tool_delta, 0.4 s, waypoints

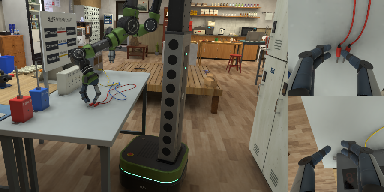R -257 329 1983, 0 100 0, -18 0 -98, 25, tips 0 -22 146, 12 20 147, -12 20 147. L -269 408 1168, -1 100 -2, 93 0 -36, 24, tips 0 21 146, 12 -20 147, -12 -20 146. Base. Camera 437, 1 31 95, 100 -3 0

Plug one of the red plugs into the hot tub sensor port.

R500499500500499500499t500500500i500500500m500500500 L501505514500501500501t500500500i500500500m500500500 B500500500
